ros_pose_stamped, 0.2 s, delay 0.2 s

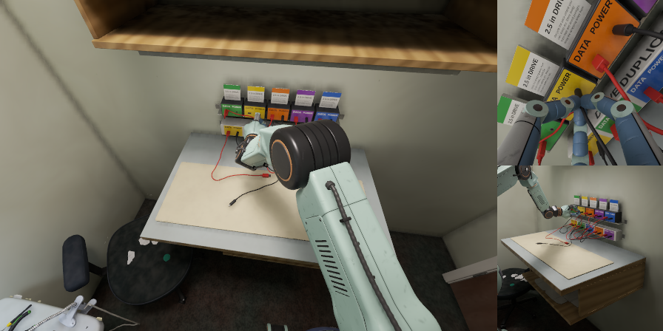R 744 279 1021, 99 -2 -14, -14 -1 -99, 1, tips 0 -7 145, 8 4 145, -8 5 145. Base. Head 8 50. Camera 43 221 1555, 64 9 -76, 14 -99 0
pose: {position: {x: 0.7443, y: 0.2792, z: 1.0208}, orientation: {x: -0.532, y: 0.536, z: -0.470, w: 0.457}}
gripper: {position: 0.0007}
thumb: {thumb_x: 0.0000, thumb_y: -0.0071, thumb_z: 0.1447}
index: {index_x: 0.0075, index_y: 0.0041, index_z: 0.1450}
middle: {middle_x: -0.0078, middle_y: 0.0052, middle_z: 0.1448}
base: {forward: 0.0000, left: 0.0000, turn_left: 0.000}
head: {pan: 0.141, tilt: 0.871}

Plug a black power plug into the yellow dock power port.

pose: {position: {x: 0.7585, y: 0.2781, z: 1.0220}, orientation: {x: -0.531, y: 0.536, z: -0.470, w: 0.458}}
gripper: {position: 0.0064}
thumb: {thumb_x: 0.0000, thumb_y: 0.0068, thumb_z: 0.1367}
index: {index_x: -0.0131, index_y: -0.0075, index_z: 0.1302}
middle: {middle_x: 0.0116, middle_y: -0.0069, middle_z: 0.1314}
